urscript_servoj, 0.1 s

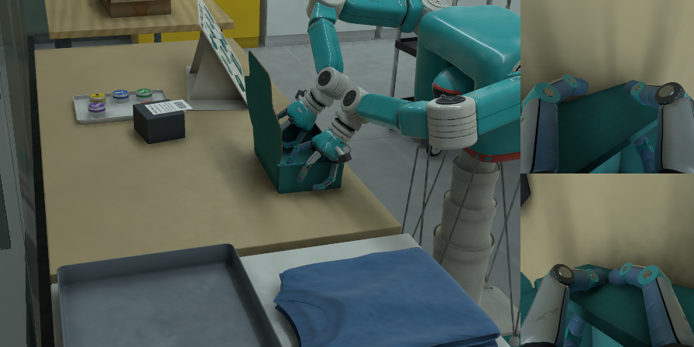R joints 102 30 -105 99 -122 75 150, 545 -103 834, 60 -22 -77, -45 70 -56, 14, tips 0 -12 119, 11 0 119, 0 16 118, -16 0 119. L joints 82 46 -83 108 -131 73 133, 542 136 840, 57 -1 -82, 58 71 39, 68, tips 0 32 123, 34 0 123, 0 -49 123, -47 0 123. Torso joints 357. Base. Camera 1047 1610 1629, -23 -86 -45, -97 25 2
servoj([1.7718, 0.5315, -1.8262, 1.7238, -2.1315, 1.3085, 2.6239]) # right
rq_move(227) # right
set_thumb([0.000, -0.012, 0.119]) # right
set_index([0.011, 0.000, 0.119]) # right
set_middle([0.000, 0.016, 0.118]) # right
set_ring([-0.016, 0.000, 0.119]) # right
servoj([1.4390, 0.8111, -1.4417, 1.8901, -2.2851, 1.2744, 2.3287]) # left
rq_move(118) # left
set_thumb([0.000, 0.032, 0.123]) # left
set_index([0.034, 0.000, 0.123]) # left
set_middle([0.000, -0.049, 0.123]) # left
set_ring([-0.047, 0.000, 0.123]) # left
set_torso([0.357])
set_base([0.000, 0.000, 0.0000])

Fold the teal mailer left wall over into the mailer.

servoj([1.7593, 0.5163, -1.8402, 1.7154, -2.1512, 1.3118, 2.6455]) # right
rq_move(255) # right
set_thumb([0.000, 0.000, 0.112]) # right
set_index([-0.009, 0.000, 0.105]) # right
set_middle([0.000, -0.003, 0.108]) # right
set_ring([0.004, 0.000, 0.107]) # right
servoj([1.4217, 0.8259, -1.4598, 1.9261, -2.3913, 1.2485, 2.3757]) # left
rq_move(129) # left
set_thumb([0.000, 0.027, 0.123]) # left
set_index([0.029, 0.000, 0.123]) # left
set_middle([0.000, -0.048, 0.124]) # left
set_ring([-0.047, 0.000, 0.124]) # left
